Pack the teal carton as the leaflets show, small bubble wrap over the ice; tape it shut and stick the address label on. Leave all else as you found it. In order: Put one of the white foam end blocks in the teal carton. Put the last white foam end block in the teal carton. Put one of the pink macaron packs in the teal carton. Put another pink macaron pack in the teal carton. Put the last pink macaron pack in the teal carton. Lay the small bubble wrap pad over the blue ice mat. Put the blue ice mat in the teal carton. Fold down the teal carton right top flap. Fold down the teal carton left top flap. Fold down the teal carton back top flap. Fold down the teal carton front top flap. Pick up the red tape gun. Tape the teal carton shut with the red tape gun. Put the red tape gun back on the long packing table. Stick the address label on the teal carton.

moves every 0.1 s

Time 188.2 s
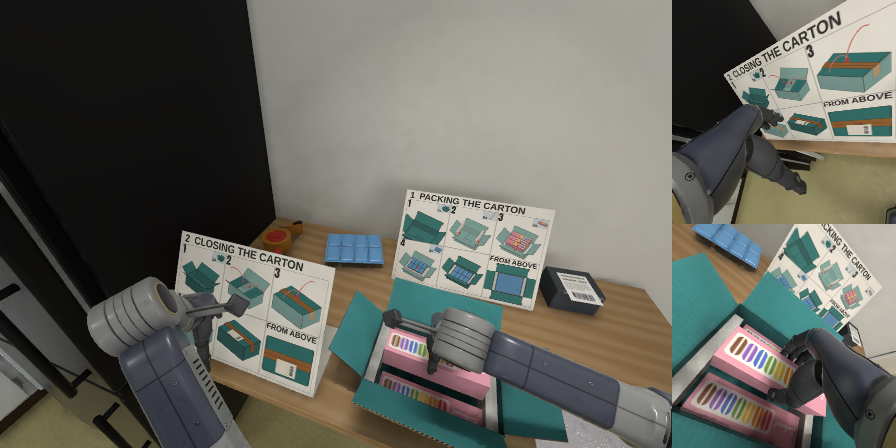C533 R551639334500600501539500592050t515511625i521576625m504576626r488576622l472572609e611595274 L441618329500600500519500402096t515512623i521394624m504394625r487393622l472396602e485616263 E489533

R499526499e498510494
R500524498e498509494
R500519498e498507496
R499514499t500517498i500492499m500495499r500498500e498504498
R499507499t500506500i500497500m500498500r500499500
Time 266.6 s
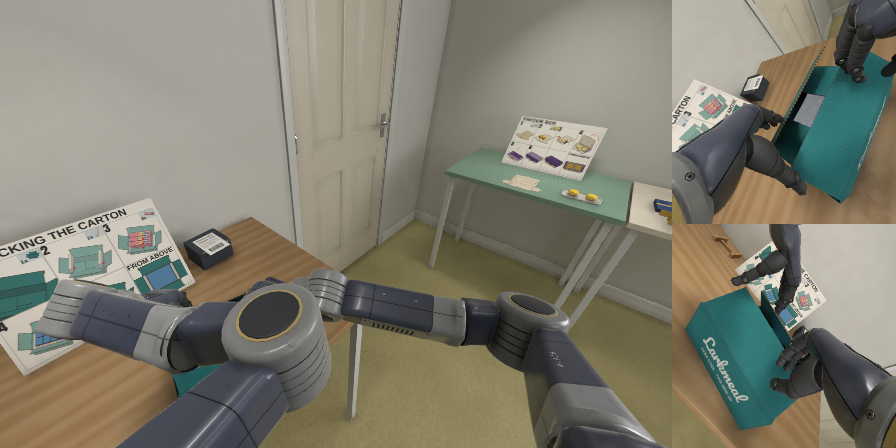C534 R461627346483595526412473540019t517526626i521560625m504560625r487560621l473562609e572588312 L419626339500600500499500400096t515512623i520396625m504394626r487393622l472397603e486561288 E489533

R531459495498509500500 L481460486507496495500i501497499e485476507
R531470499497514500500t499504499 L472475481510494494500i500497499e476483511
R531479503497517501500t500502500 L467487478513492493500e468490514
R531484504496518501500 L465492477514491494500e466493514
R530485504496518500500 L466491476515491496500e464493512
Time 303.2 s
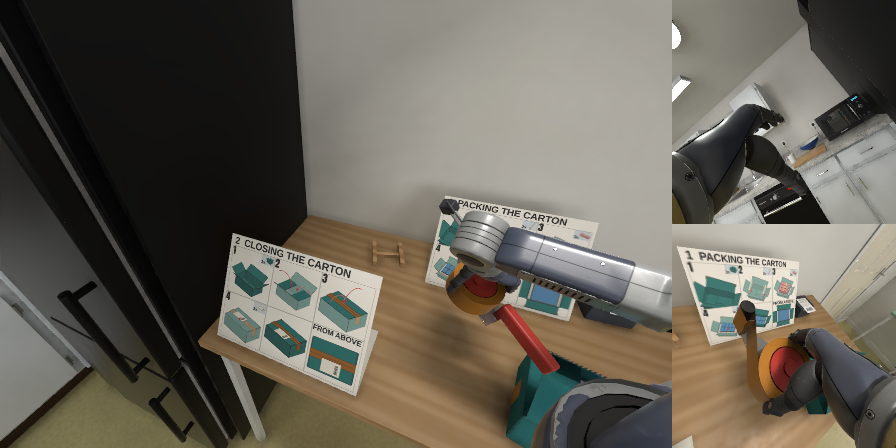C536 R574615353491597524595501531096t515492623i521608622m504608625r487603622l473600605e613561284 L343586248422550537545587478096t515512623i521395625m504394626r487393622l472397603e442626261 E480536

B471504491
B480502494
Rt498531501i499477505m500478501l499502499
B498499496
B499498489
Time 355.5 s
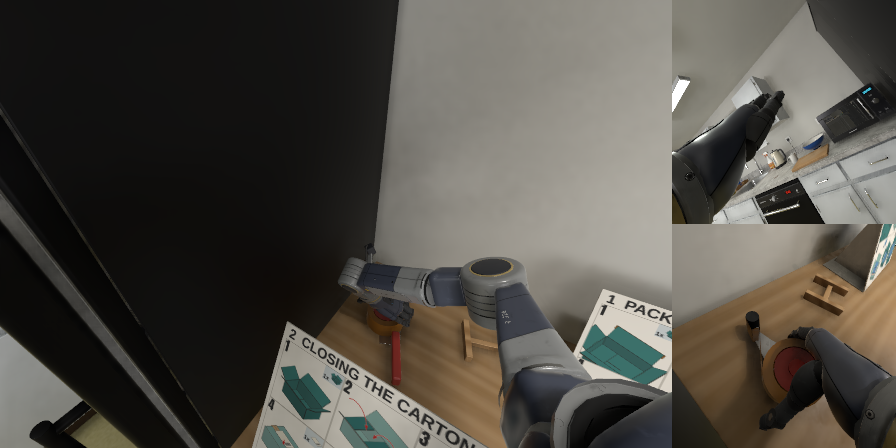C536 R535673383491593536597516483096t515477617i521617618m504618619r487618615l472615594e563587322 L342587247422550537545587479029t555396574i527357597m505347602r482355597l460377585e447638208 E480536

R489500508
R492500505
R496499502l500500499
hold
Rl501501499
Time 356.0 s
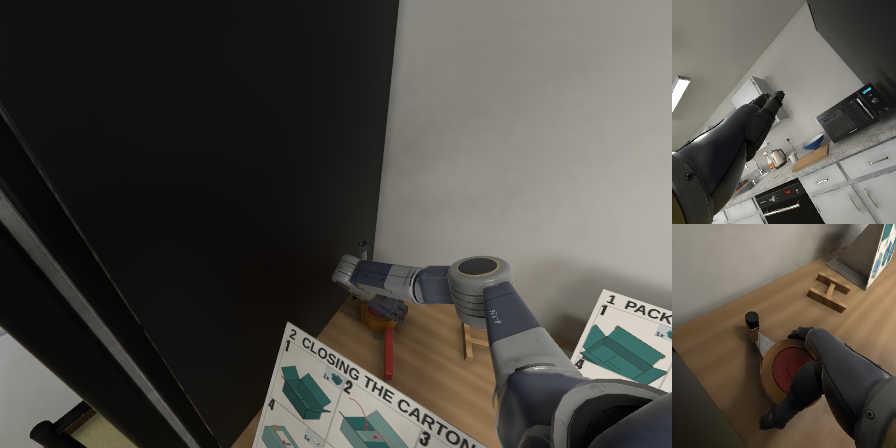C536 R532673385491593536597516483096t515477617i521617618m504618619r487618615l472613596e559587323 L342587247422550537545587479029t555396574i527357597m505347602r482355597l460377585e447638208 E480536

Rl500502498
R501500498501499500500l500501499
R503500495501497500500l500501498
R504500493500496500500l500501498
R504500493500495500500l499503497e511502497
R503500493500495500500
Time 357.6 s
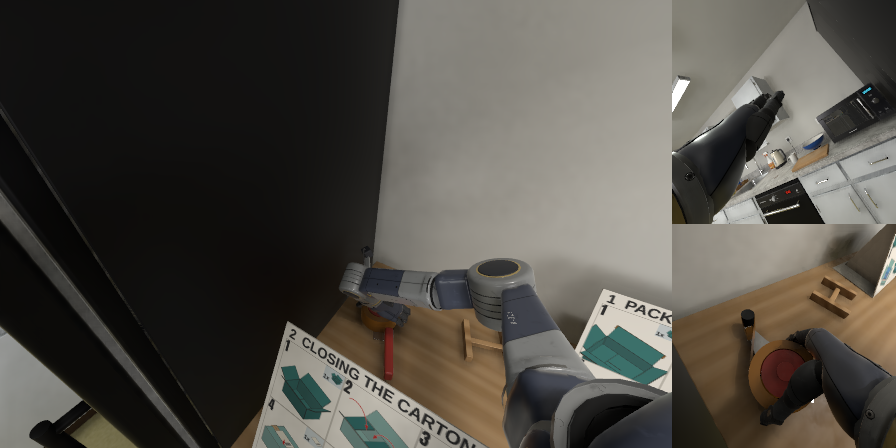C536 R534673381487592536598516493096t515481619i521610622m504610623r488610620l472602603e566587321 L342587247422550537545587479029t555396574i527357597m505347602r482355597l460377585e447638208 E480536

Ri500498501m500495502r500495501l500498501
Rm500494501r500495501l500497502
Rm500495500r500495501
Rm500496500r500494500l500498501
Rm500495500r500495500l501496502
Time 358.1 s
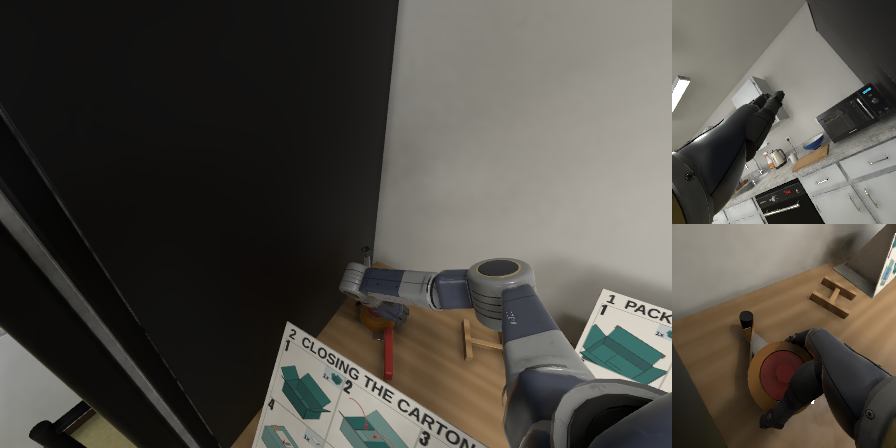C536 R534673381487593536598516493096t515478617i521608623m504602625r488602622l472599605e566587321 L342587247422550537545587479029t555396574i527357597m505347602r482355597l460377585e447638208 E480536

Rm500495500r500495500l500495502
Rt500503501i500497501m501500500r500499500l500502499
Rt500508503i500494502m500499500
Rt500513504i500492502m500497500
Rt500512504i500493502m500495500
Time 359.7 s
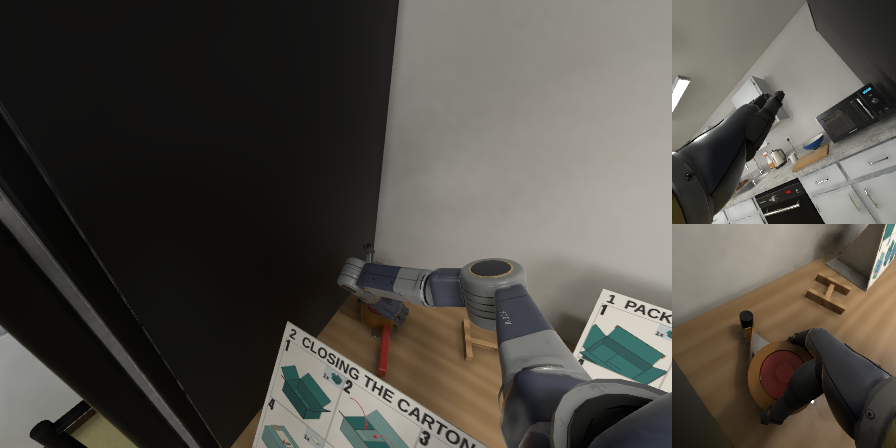C536 R535673383490592537597517484096t515482620i521604625m504602625r487599622l472599605e563588322 L342587247422550537545587479029t555396574i527357597m505347602r482355597l460377585e447638208 E480536

R501500503500505499500
R502501503500505500500
R502501503500506500500
R501500503500506500500t498507502r501496501
R501500503500505500500
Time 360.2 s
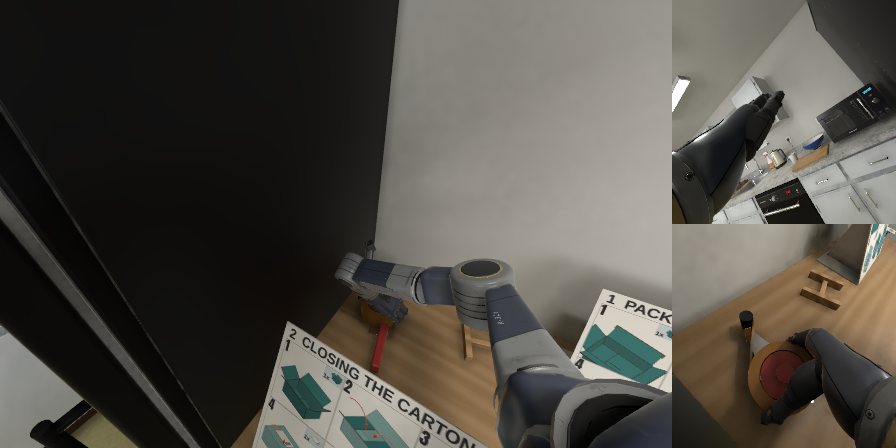C536 R535673385494592538595517474096t514481620i521604625m504602625r488599622l472599605e560588323 L342587247422550537545587479029t555396574i527357597m505347602r482355597l460377585e447638208 E480536

R502500503500504499500t499505501i500496501m500495500r501497501
R501500501500503499500t500502500i500499500m500499500r500499500
Rt501500500i500502500m500501500r500501500
Rt501498499i500503499m500502500r500502500l500502499
Rt500497498i500503499m500504500r500504500l500503498
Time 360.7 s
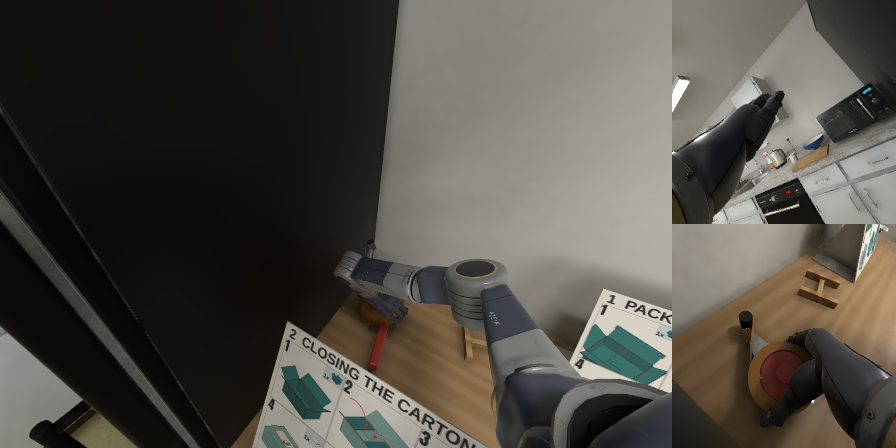C536 R535673385496593538594516471096t515479618i521606624m504603625r488601622l472600605e558589323 L342587247422550537545587479029t555396574i527357597m505347602r482355597l460377585e447638208 E480536

Rt500497498i500504499m500505500r500504500l500504498
Rt502493495i500512493m500513493r500513495l500511493
Rt499496498i500510494
Rt500501500i500509494m500508495r500511494l500507495
Rt500504502i500506496l500505496
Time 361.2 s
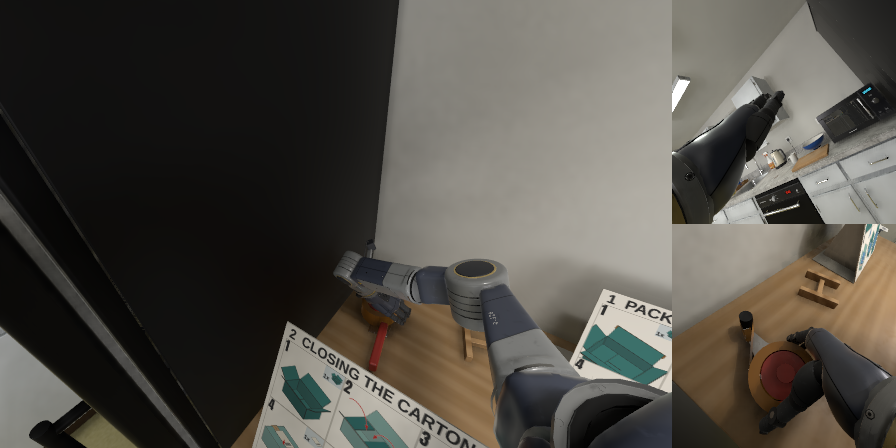C536 R535673385496593538594516471096t515475616i521615620m504617619r488616616l472612597e558589323 L342587247422550537545587479029t555396574i527357597m505347602r482355597l460377585e447638207 E480536

hold
Ri500504497
Ri500504497
Ri500504497
Ri500504497
R501498499i500503497m500502499r500502499l500501499
R501488499t500497498i500505495m500503498r500503498l499503498
R502476498r500503498
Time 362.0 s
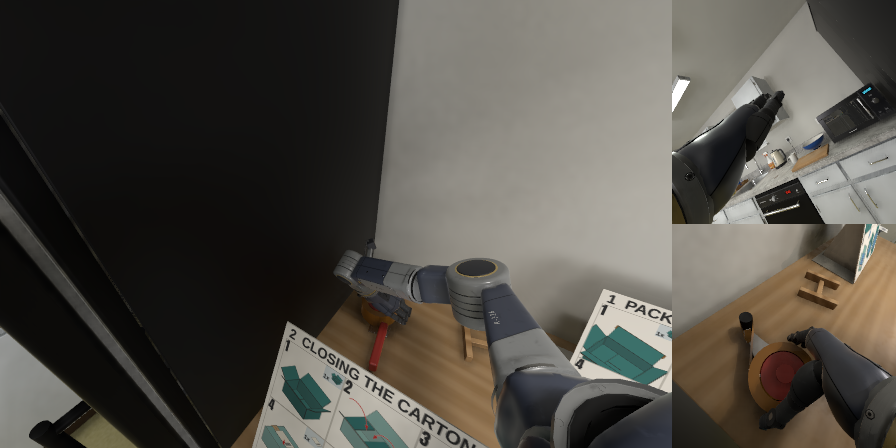C536 R535671385496593538594516471096t516476616i521617619m504619618r487619614l472615594e559588323 L342587247422550537545587479029t555396574i527357597m505347602r482355597l460377585e447638207 E480536

R504464495
R505456491i500501498l500501499
R508452488500499499500
R510452486499496497500
R511460486498492494500i500500501
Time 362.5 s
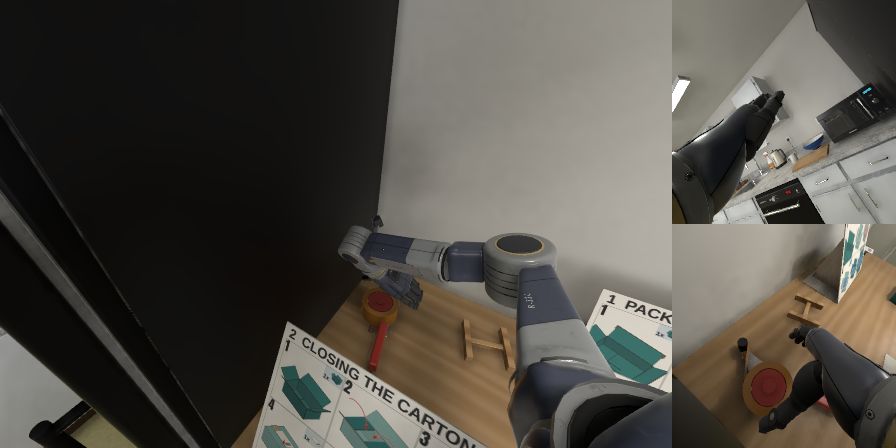C536 R539648381497593537595514473096t516474615i521620615m504620617r487621613l471617592e570574323 L342587247422550537545587479029t555396574i527357597m505347602r482355597l460377585e447638208 E480536

R510470487497489490500e509483499
R509479489496487488500
R508484491496487488500
R508485491497487488500
R508485491497487488500
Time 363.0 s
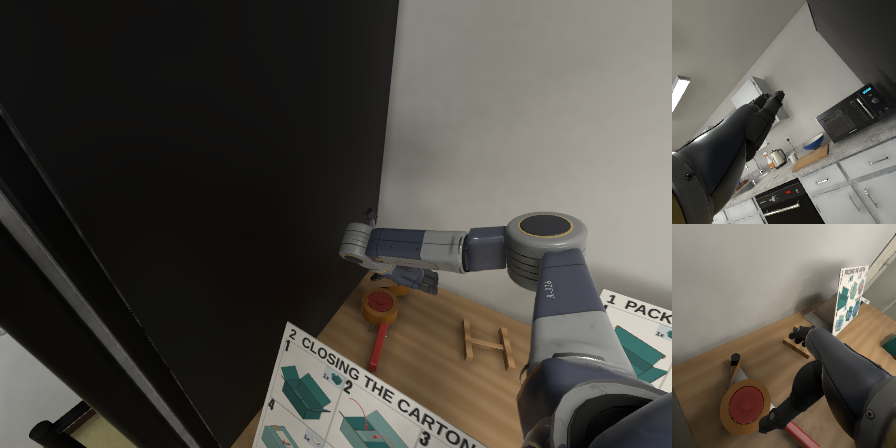C536 R544636375508594532600493496096t516474615i521620616m504620617r487621613l472617592e574565322 L342587247422550537545587479029t555396574i527357597m505347602r482355597l460377585e447638207 E480536

R509485491496487488500
R509485490496487488500
R508485490497486488500
R507485491497486488500
R508485491497487488500
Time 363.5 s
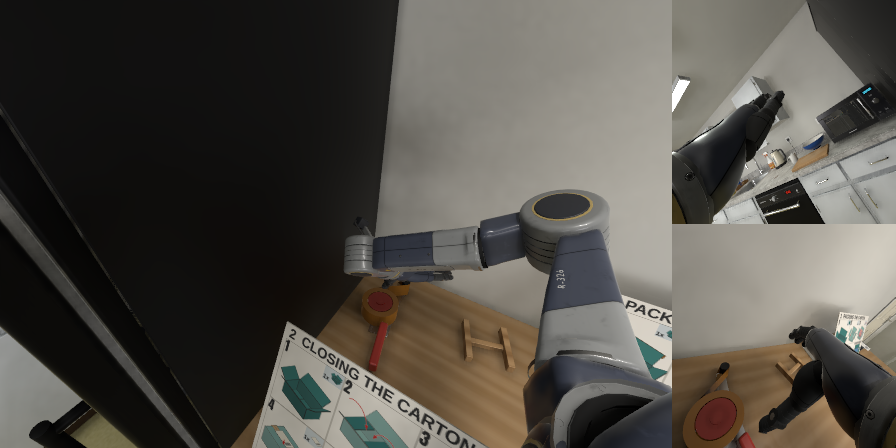C536 R548629371520593530594473521096t516474615i521620616m504620617r487621613l472617592e576556321 L342587247422550537545587479029t555396574i527357597m505347602r482355597l460377585e447638208 E480536

R508486490497487488500
R508486490497487488500
R508485490496487489500
R508486491497488489500e504486495
R507487491497489489500e508493495
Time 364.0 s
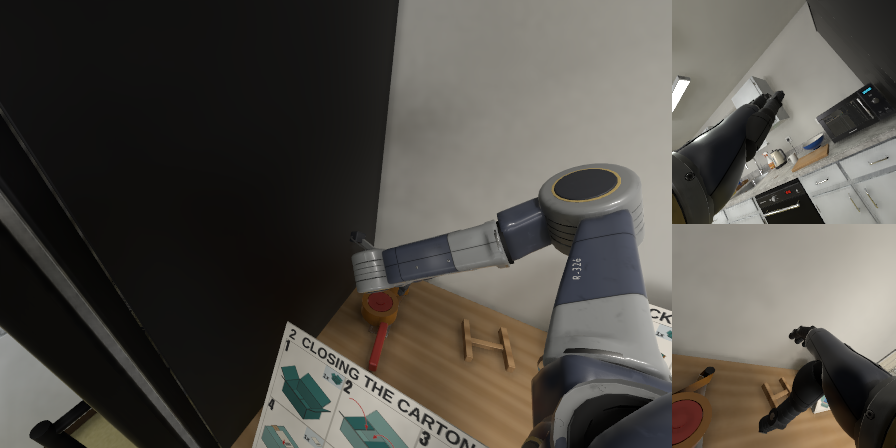C536 R554621366534589531576455547096t516474615i521620616m504620617r487621613l472617592e578547318 L342587247422550537545587479029t555396574i527357597m505347602r482355597l460377585e447638208 E480536

R506490493497491492500e508499495
R504493495499494495500e507499496
R502497497500497497500e502500499
R501499498500499499500
hold
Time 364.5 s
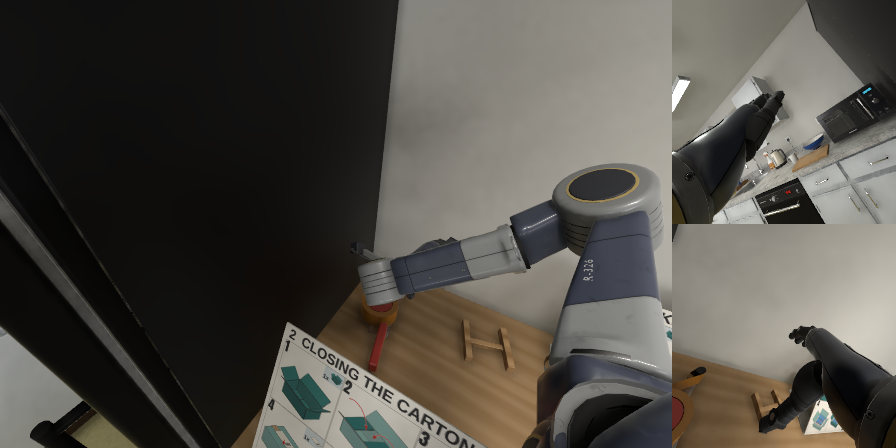C536 R556618364539586532567450555096t516474615i521620616m504620617r487621613l472617592e581546317 L342587247422550537545587479029t555396574i527357597m505347602r482355597l460377585e447638208 E480536

R500499499
hold
Re506511499
Re512522498
Re514526497
Re511521497
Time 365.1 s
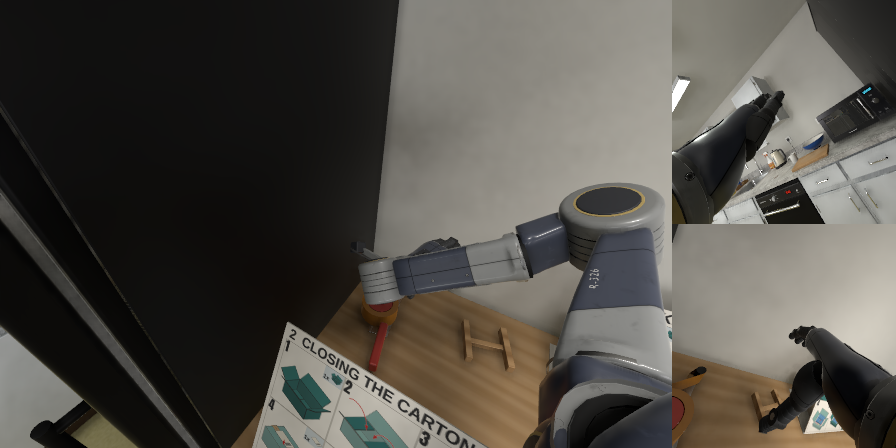C536 R555617364539587532567450555096t516474615i521620616m504620617r487621613l472617592e585553316 L342587247422550537545587479029t555396574i527357597m505347602r482355597l460377585e447638208 E480536

hold
hold
hold
hold
hold
B499500500
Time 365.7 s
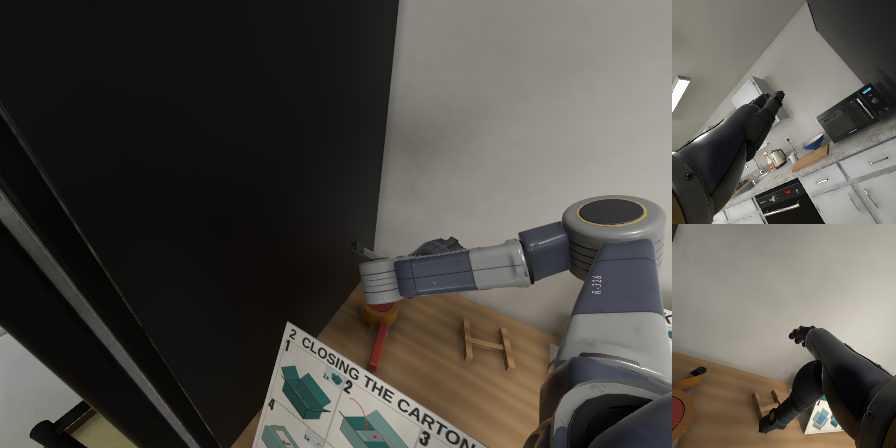C536 R555617364539587532567450555096t516474615i521620616m504620617r487621613l472617592e586556315 L342587247422550537545587479029t555396574i527357597m505347602r482355597l460377585e447638208 E480536

B493501498
B483501495
B472502492
B463503489
B454504486
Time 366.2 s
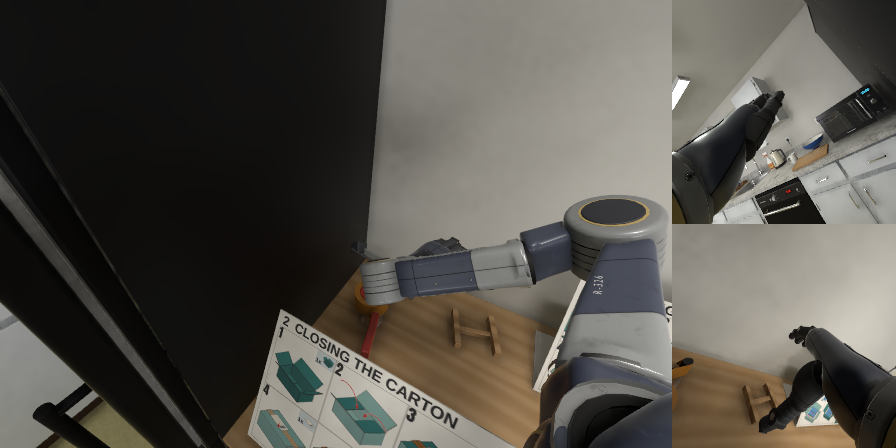C536 R556617363539587532567450555096t516474615i521620616m504620617r487621613l472617592e587555314 L342587246422550537545587478029t555396574i527357597m505347602r482355597l460377585e447638206 E480536

B447505484
B442506483
B438506481
B434506480
B432506480
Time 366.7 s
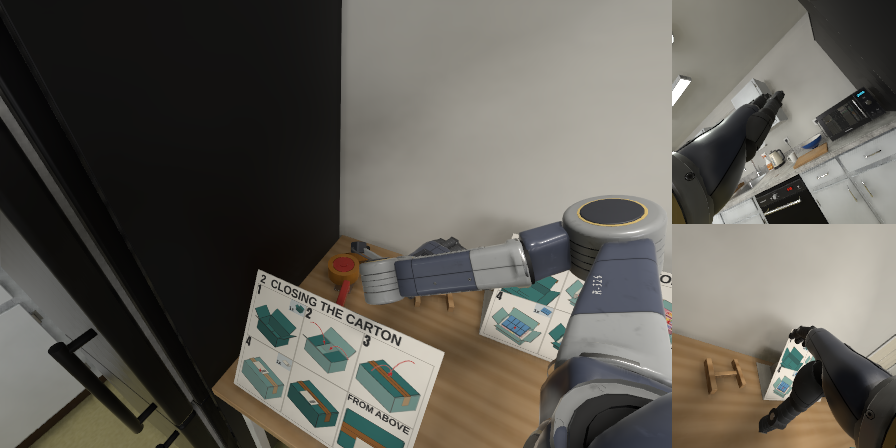C536 R556617363539587532567450555096t516474615i521620616m504620617r487621613l472617592e587555315 L342587247422550537545586478029t555396574i527357597m505347602r482355597l460377585e447638207 E480536

B433507480
B434507480
B437506481
B442505483
B448505485
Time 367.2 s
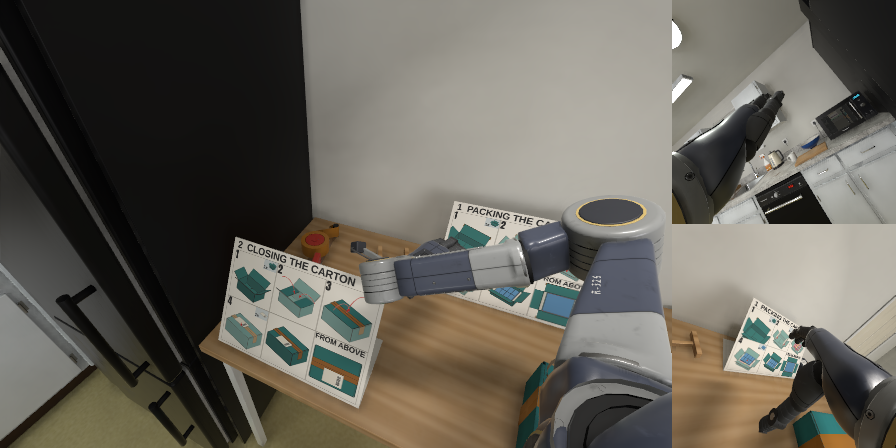C536 R555617364539586532567450555096t516474615i521620616m504620617r487621613l472617592e587556313 L342587248422550537545587479029t555396574i527357597m505347602r482355597l460377585e447638206 E480536

B455504486
B464503489
B473502492
B483501495
B492500497
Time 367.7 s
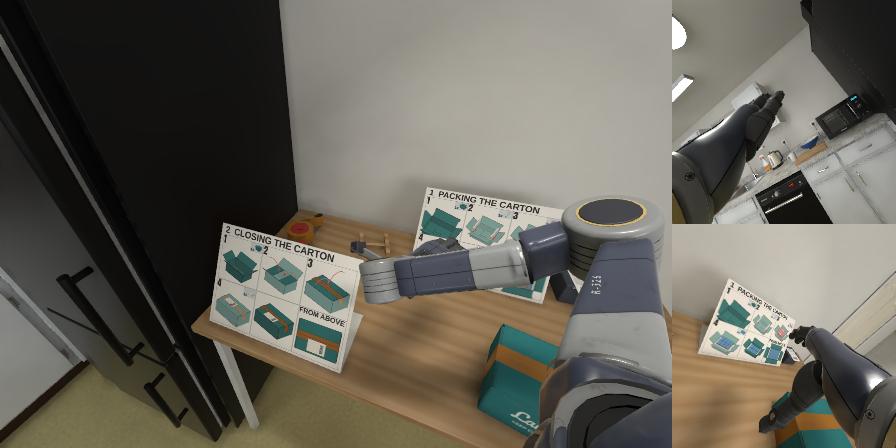C536 R555617364538586532567450555096t516474615i521620616m504620617r487621613l472617592e586556317 L342587248422550537545587479029t555396574i527357597m505347602r482355597l460377585e446638209 E480536

B498496496
B498487490
B496477482
B494467475
B492459468
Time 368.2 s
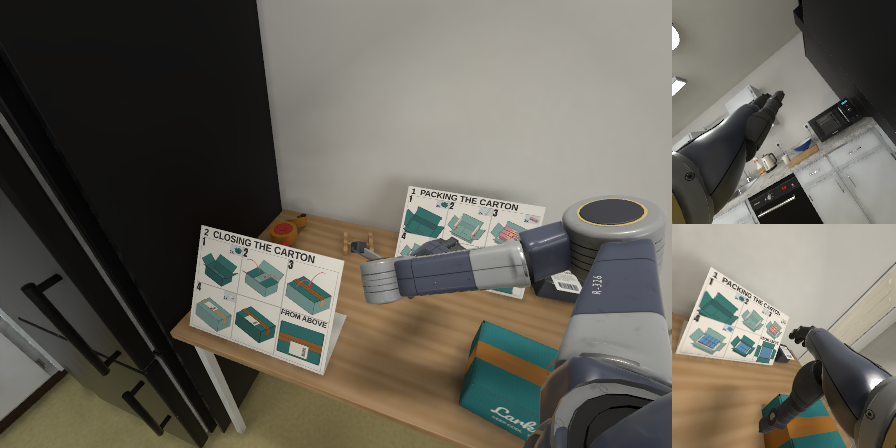C536 R556617364539586532566449555096t516474615i521620616m504620617r487621613l472617592e592555314 L343588248422551537546586478029t555396574i527357597m505347602r482355597l460377585e451638209 E480536

B490451462
B489445457
B488441454
B487438452
B487436450
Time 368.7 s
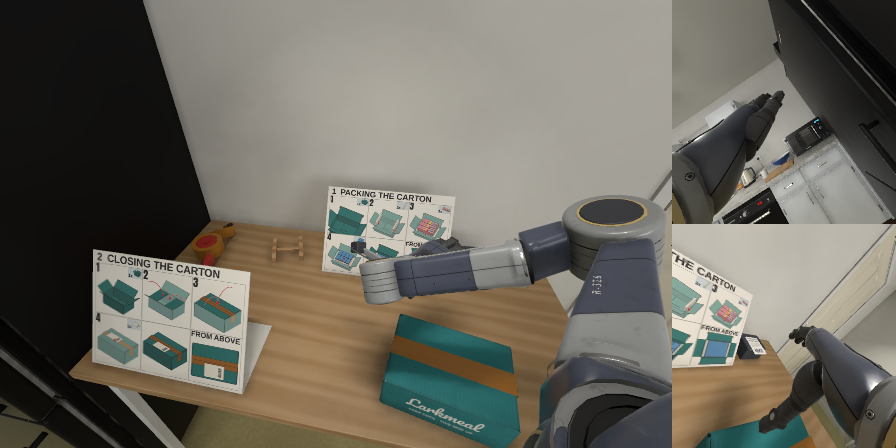C536 R556617363539586532567450555096t516474615i521620616m504620617r487621613l472617592e587555315 L342587247422550537545586478029t555396574i527357597m505347602r482355597l460377585e447638207 E480536

B487436450
B487438451
B487441453
B488446457
B490452462
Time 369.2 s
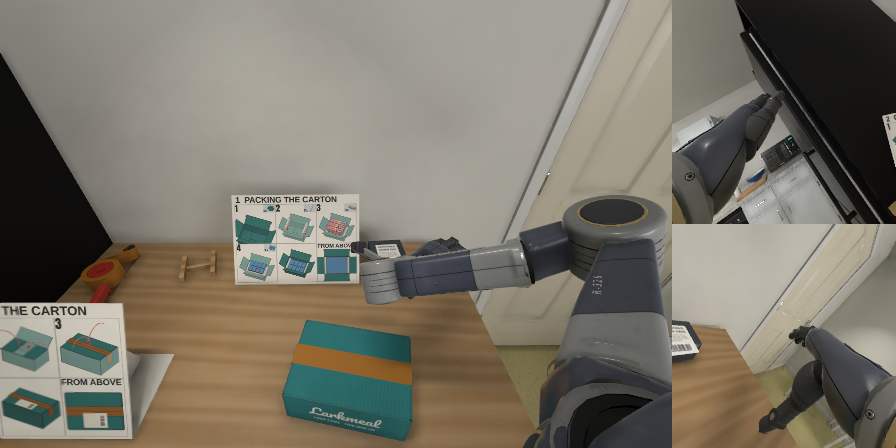C536 R555618363538587532567450555096t516474615i521620616m504620617r487621613l472617592e590555314 L342587247422550537545587478029t555396574i527357597m505347602r482355597l460377585e449638208 E480536

B492459468
B494467475
B496477482
B498487489
hold
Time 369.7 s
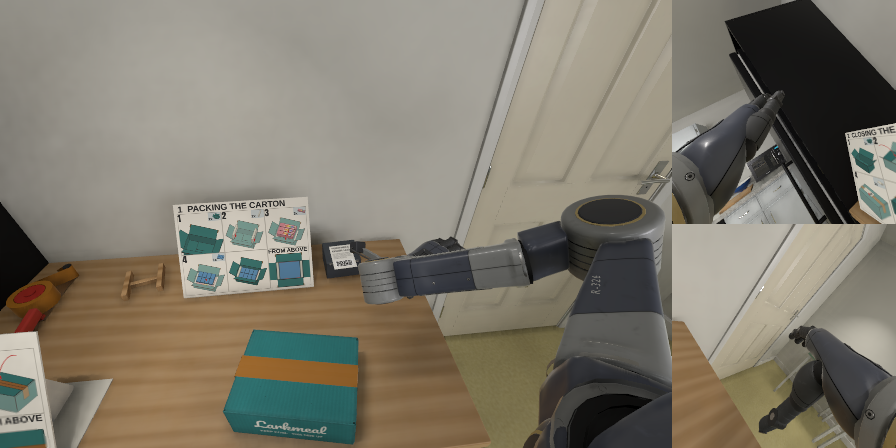C536 R555618363538587532567450555096t516474615i521620616m504620617r487621613l472617592e585556315 L341587247422550537545587479029t555396574i527357597m505347602r482355597l460377585e445638207 E480536

hold
hold
hold
hold
hold
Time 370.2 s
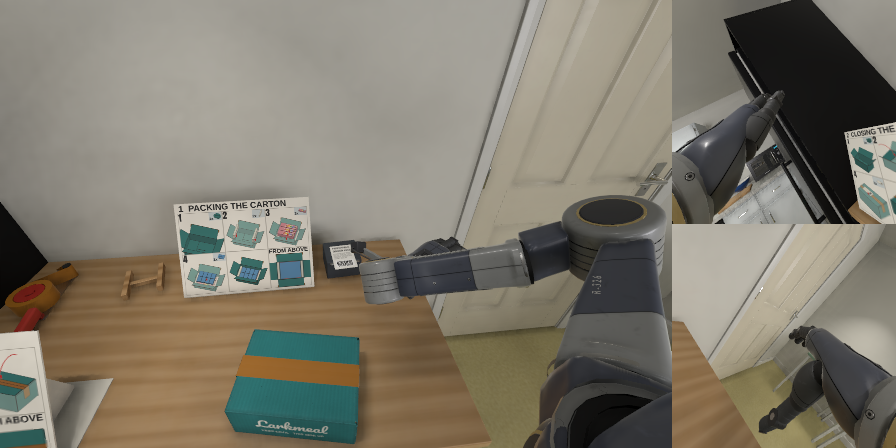C536 R556617364539586532567450555096t516474615i521620616m504620617r487621613l472617592e587556315 L342587247422550537545587479029t555396574i527357597m505347602r482355597l460377585e447638208 E480536

hold
hold
hold
hold
Rt500502502i501497502m500499501r500495502l500499501
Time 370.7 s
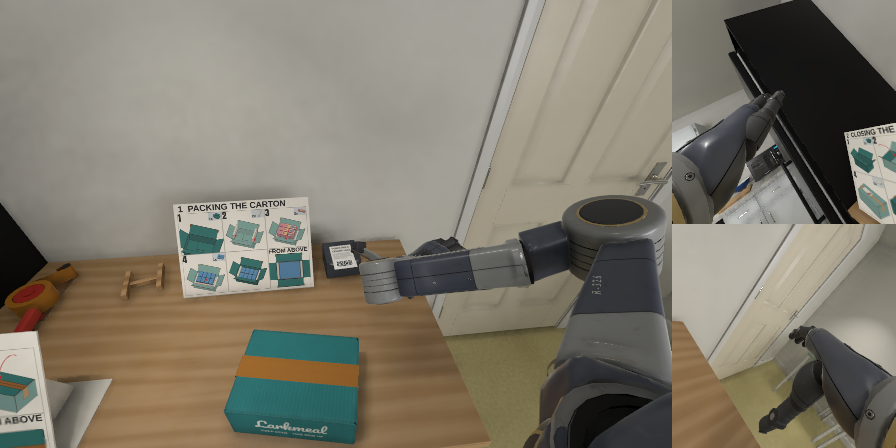C536 R555617364539586532567450555096t516474615i521620616m504620617r487621613l472617592e586556315 L342587247422550537545587479029t555396574i527357597m505347602r482355597l460377585e447638208 E480536

Rt500506505i502492506m501495504r500468505l501484510
Rt500510507i503488508m502490507r501430485l505449512
Rt501511506i502489506m502488507r502431461l507427486
Rt500508503r502459451l505443459
Rr501488469l503475460
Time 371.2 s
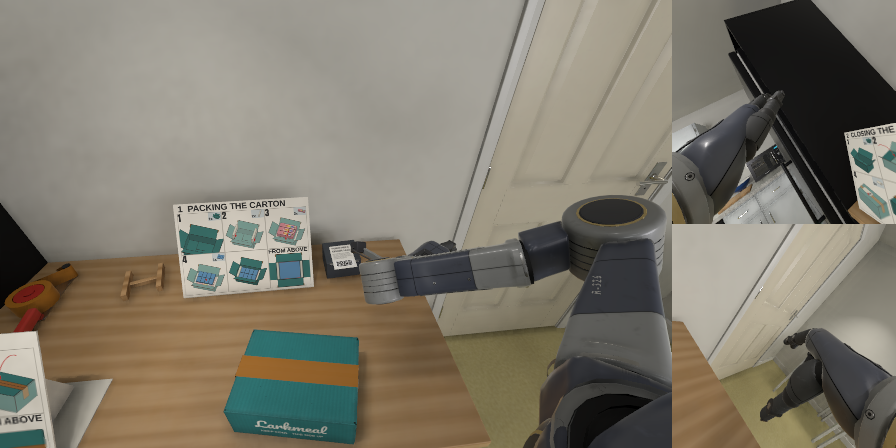C536 R555617364539586532567450555096t516486622i524606624m506608625r489542579l478541582e586556315 L342587247422550537545587479029t555396574i527357597m505347602r482355597l460377585e447638208 E480536

Rr501498491l501498478
Rr501500498l501500496
R499501498500501502500t499510502i500493501m500493500r500500498l500501497
R496506496499502508500t499516502i500488501m500488500r500500497l500500498e501497499
R492513494497503515500i500487500m500488500e503494497
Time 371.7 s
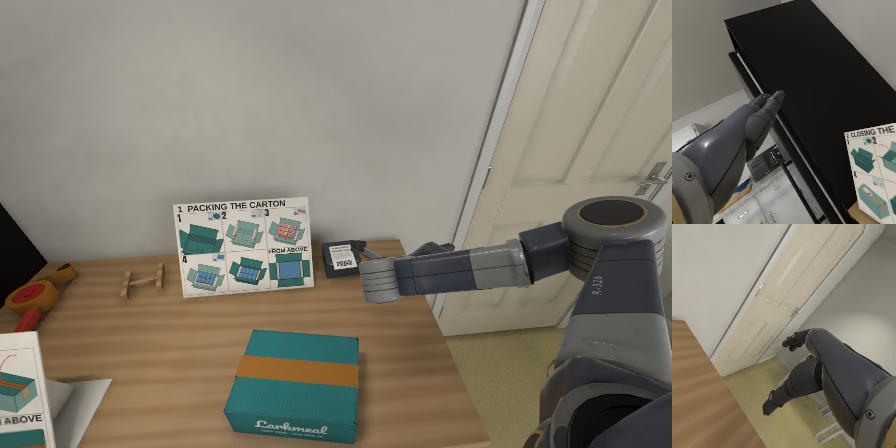C536 R554619363534589531570454554089t515495624i524598625m506600625r490540567l478539560e587555315 L342587247422550537545587479029t555396574i527357597m505347602r482355597l460377585e447638208 E480536

R489519491496505521500i500488500m500488500e506496495
R486523489495507525500i500487500m500488500e513506492
R484523488495507527500t500502498i500487500m500488500e517516489
R483521488495508527500t500508499i500488500m500488500e519524487
R483518489494509526500t500510500i500488500m500488500
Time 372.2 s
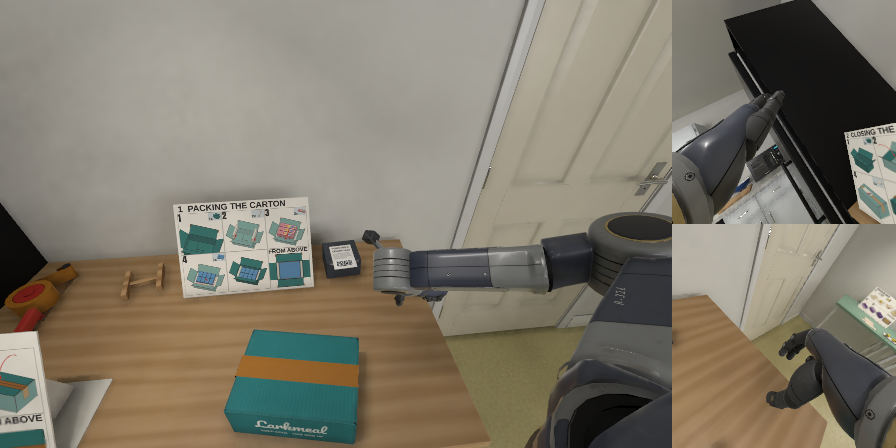C536 R545631358495598521588495546057t515507624i524578625m506581625r490540566l479539560e594560310 L342587247422550537545587479029t555396574i527357597m505347602r482355597l460377585e447638208 E480536

R482516489494510526500t500511500i500488500m500488500
R480514488494511526500t500511500i500489500m500488500
R478511488494512525500t500510500i500495500m500495500
R478507488493513524500t500511500i500497500m500495500
R478505488493514524500t500501500m500499500
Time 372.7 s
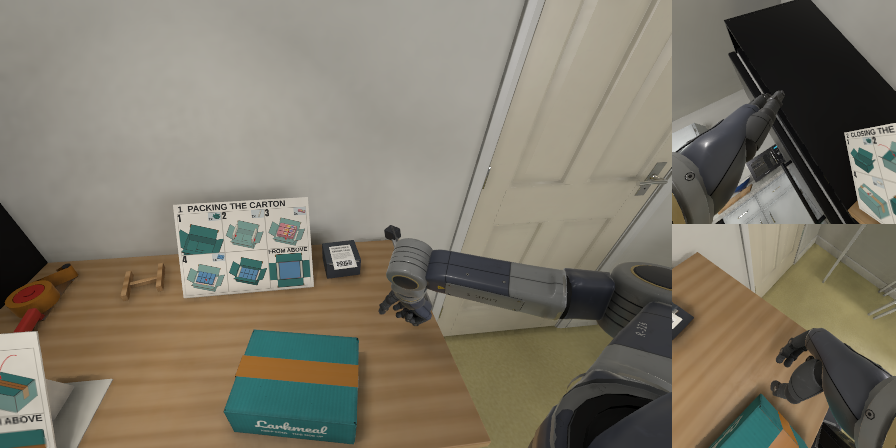C536 R532637352454587517588542524027t515524625i524565625m506566625r490540566l479539560e600574303 L342587247422550537545587479029t555396574i527357597m505347602r482355597l460377585e447638208 E480536

R477503490493515524500t501504499i500496499m500495499r500500499l500500499e505531485
R477500491492515523500t500505500i500499500m500498500r500501500l501500500
R478498492491515522500t501506499i500499499m500498499
R478496493491515522500t500501500i500501500m500501500r500500501
R478494495491516521500t500501500i500499500m500499500
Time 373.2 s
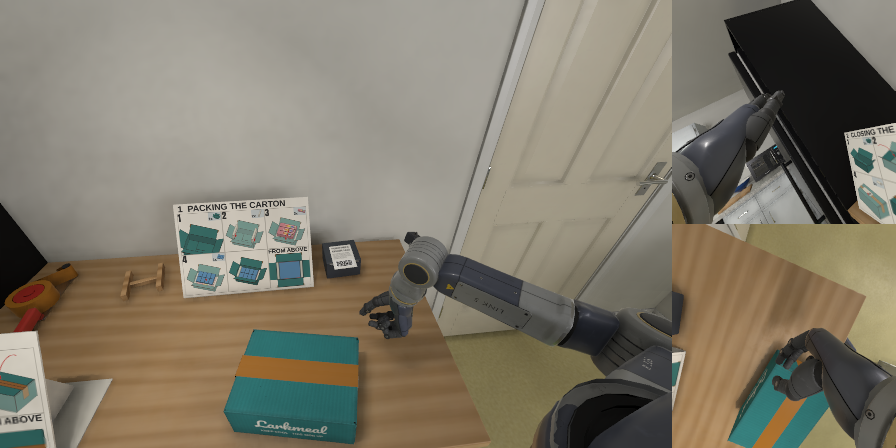C536 R518637348426563523564577492018t515530624i524562625m506563625r490540566l479539560e602589295 L342587248422550537545587479029t555396574i527357597m505347602r482355597l460377585e447638208 E480536

R478492496490517521500t500506499i500497500m500497499r500500498l500500498
R479491497489517521500t500501500i500501500m501500500r500500499l499500500
R479490498489517520500m500502501
R480489499489517520500m500502501r500500501l500500501
R482489501489517520500i500501501
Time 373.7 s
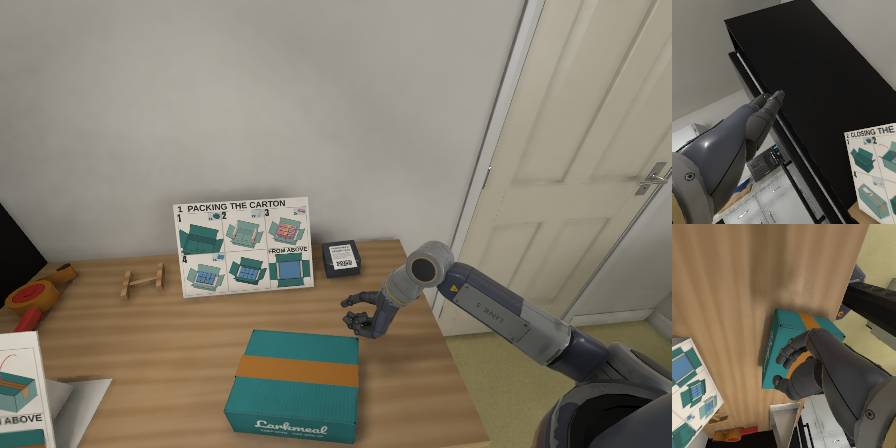C536 R507631348417541537528589463017t515531624i524563625m506563625r490540565l478539559e598601290 L342587247422550537545587479029t555396574i527357597m505347602r482355597l460377585e447638208 E480536

R483488503488517519500
R484487505487517519500
R485486506487516519500
R487486507487516518500
R488487508487517518500e486520491
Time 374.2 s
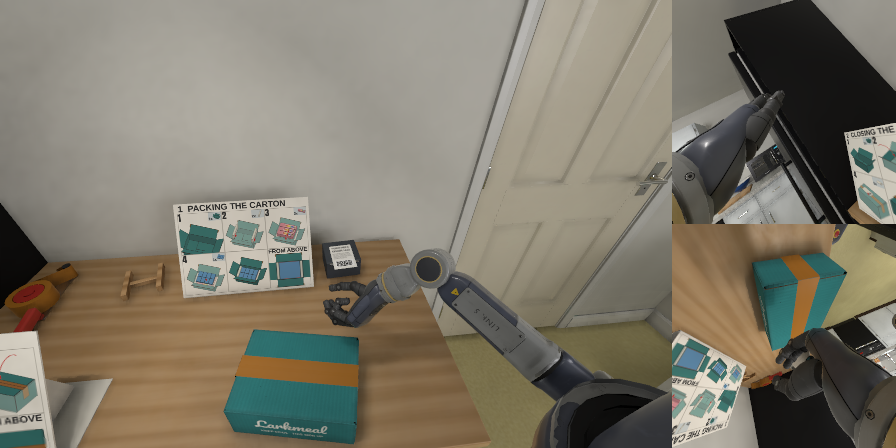C536 R498623352422521558476577440018t515530624i524563626m506563625r490540566l479539560e593611286 L342587248422550537545587479029t555396574i527357597m505347602r482355597l460377585e447638208 E480536

R489487509487517519500
R490487510486517519500
R492488511486517518500
R494489512486516518500
R496490514486516518500
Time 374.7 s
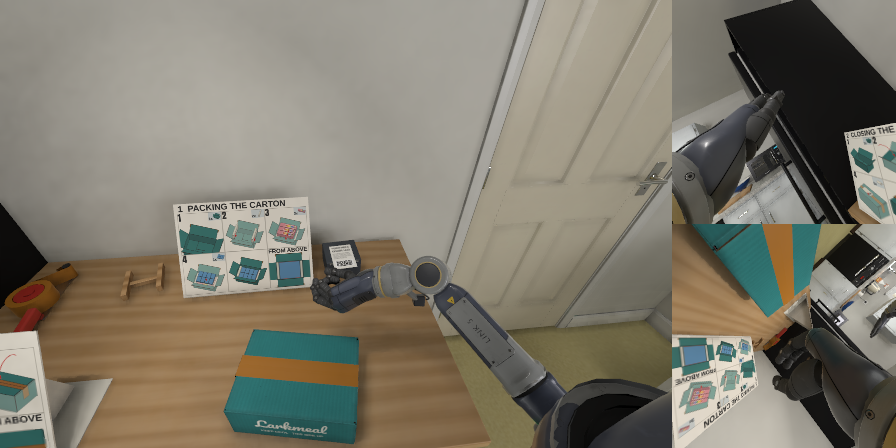C536 R494616359437515577435544438018t515530624i524563626m506563625r490540566l479539560e586620281 L342587248422550537545587479029t555396574i527357597m505347602r482355597l460377585e447638208 E480536

R497491515485516518500e483515492
R498492515485516518500e481515491
R499493515485516518500
R501494515486516518500
R502496515486516519500
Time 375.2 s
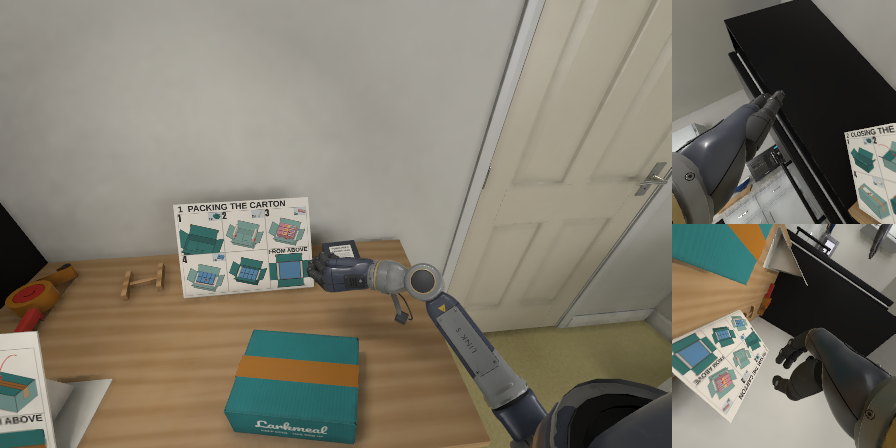C536 R494613369457521588410501456018t515530624i524563626m506563625r490540566l479539560e578627277 L342587247422550537545587479029t555396574i527357597m505347602r482355597l460377585e447638208 E480536

R503498515485516519500
R505500516485516518500
R507502516485515518500
R508503516486515519500
R508505515486516519500
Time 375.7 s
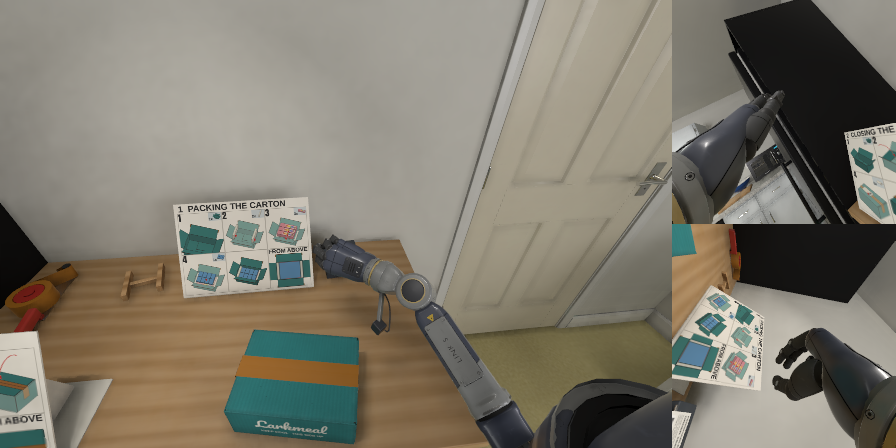C536 R497614377472533590408464485018t515530624i524563626m506563625r490540566l479539560e570631274 L342587247422550537545587479029t555396574i527357597m505347602r482355597l460377585e447638208 E480536

R509508514485516519500
R510512513486516519500
R510516513486516518500
R511520512486516519500
R512523511486516519500
